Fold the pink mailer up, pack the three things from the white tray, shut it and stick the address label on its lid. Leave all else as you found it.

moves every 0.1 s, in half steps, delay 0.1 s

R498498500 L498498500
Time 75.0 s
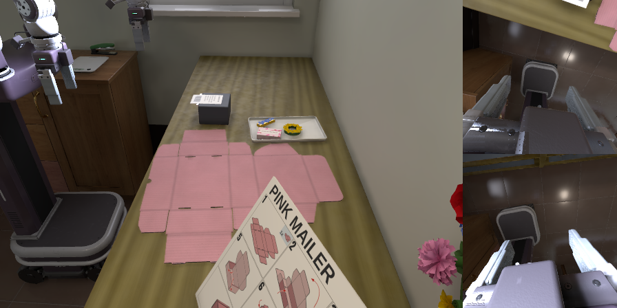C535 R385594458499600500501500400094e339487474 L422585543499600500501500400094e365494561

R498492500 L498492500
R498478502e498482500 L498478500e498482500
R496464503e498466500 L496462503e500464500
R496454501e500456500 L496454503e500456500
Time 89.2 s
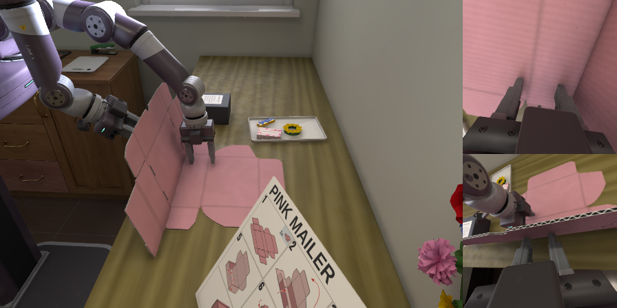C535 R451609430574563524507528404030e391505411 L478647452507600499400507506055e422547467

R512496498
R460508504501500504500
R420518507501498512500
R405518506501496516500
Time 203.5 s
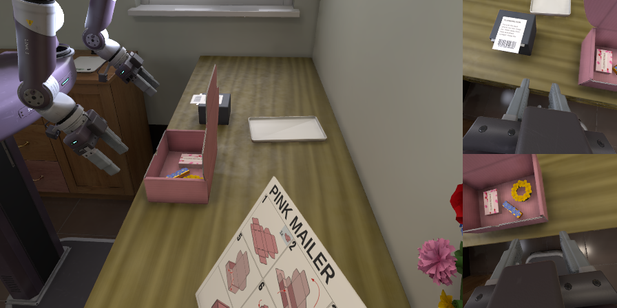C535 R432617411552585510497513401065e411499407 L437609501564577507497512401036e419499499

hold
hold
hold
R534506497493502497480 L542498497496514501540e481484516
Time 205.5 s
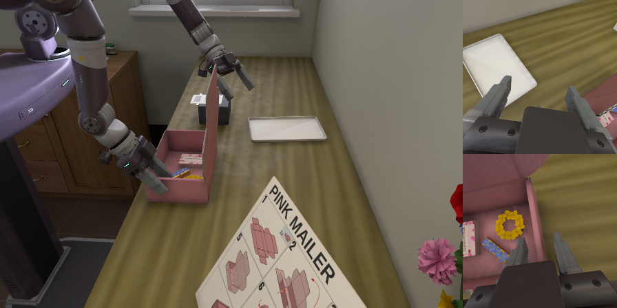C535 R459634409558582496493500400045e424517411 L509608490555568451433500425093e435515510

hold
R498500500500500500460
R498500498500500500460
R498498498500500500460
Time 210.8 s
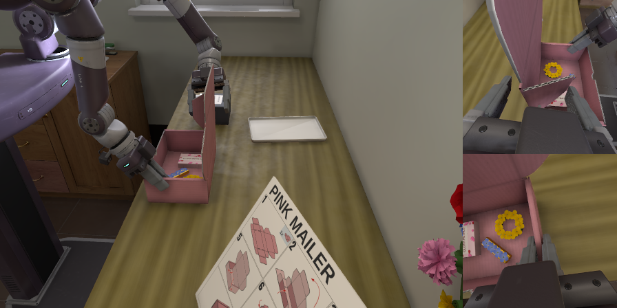C535 R459634409557582496493500400013e424518411 L485608459502557418401514507092e440522502

L494502579502456508500
L478504578506450511500
L461506555509446514500
L445506528509442514500
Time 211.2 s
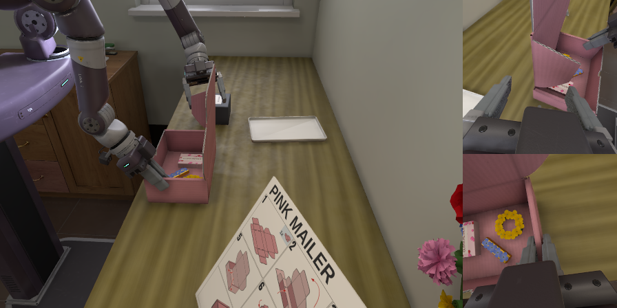C535 R459634409557582496493500400013e424518411 L482609475526560424404508473092e435516510

L436508507509438514500
L434510500505436513500
L441516494502436512500
L452522488502434512500
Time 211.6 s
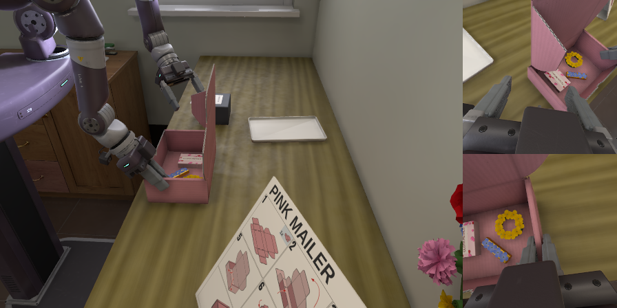C535 R459634409557582496493500400013e424518411 L468611477551567446427501432092e427505507

L465528479504434511500
L474532473504434507500
L485544468503436504500
L497560468502442498500
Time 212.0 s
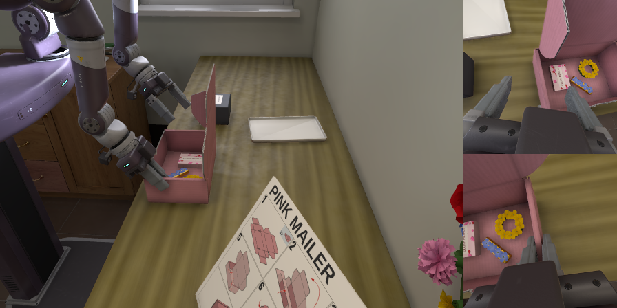C535 R459634409557582496493500400013e424518411 L461618473565572477468499405092e426506489

L509570474501456494500
L519568486
L519548494
L512520498
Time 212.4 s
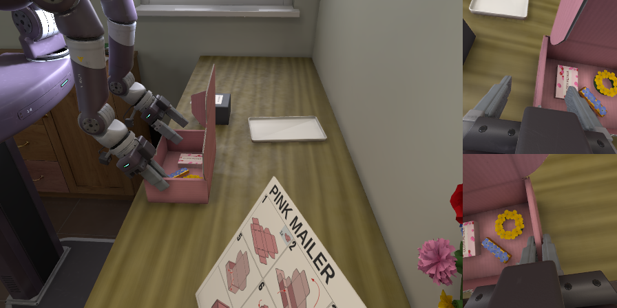C535 R459634409557582497493500400013e424518411 L463632469570571496493501400092e429522469

hold
hold
hold
hold
hold
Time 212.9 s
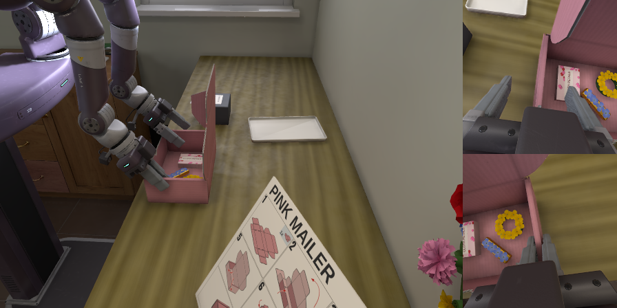C535 R459634409557582496493500400013e424518411 L464634469571571495493500400092e430524469

L502498498
hold
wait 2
R500498500
hold
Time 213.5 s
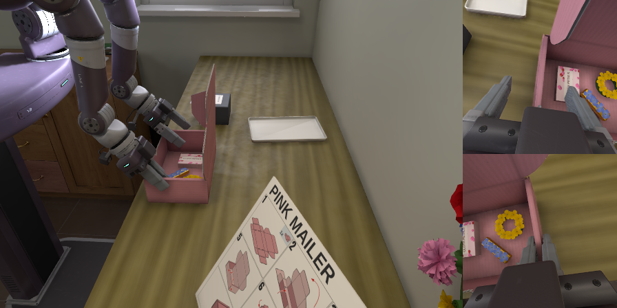C535 R459634409557582496493500400013e424518411 L464634469571571495493500400092e430524469

hold
hold
R498498498500500500540 L498498500500498500460
R498500498500500500540 L498500500500496500460
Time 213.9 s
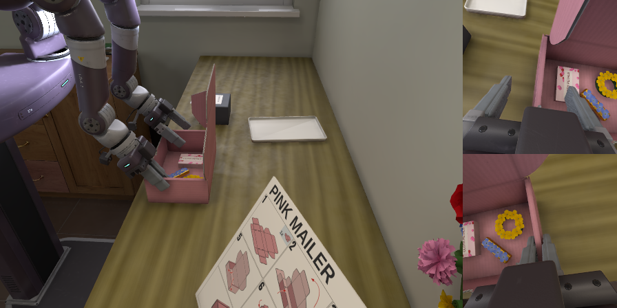C535 R459634409557582497494500400013e424518411 L464634468571571495493500400092e430524469

R498500500500500500540 L498500500500498500460
R498498500500500500539 L498498500500498500460
L498498500500500500460
R494490499 L498498500500500500463
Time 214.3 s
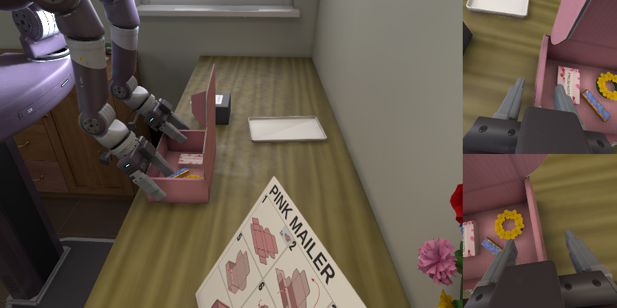C535 R459634409557582497494500400092e424517410 L464634469570571497495500400037e430524468

R478458501
R467428497500498498500 L498500500
R479428470501488494500 L498504500
R502442440502478491500 L498508500
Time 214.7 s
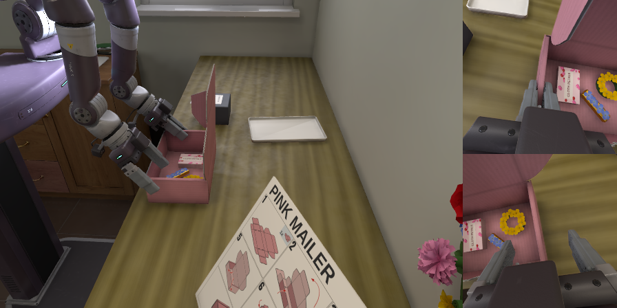C535 R455626409558582497494500400092e419509410 L464634469570571496495500400013e430524468

R522454422503472487500
R538462416501468484500
R554470427501468484500 L498510500
R569474440499470488500
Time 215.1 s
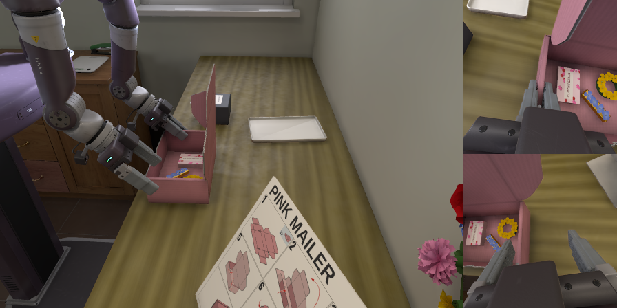C535 R459615393564576511515502401092e415502388 L464634469571571497495501400013e430524468

R581480456500474492500
R590484469501474496500
R592486472501474496500
R590488473501476494500
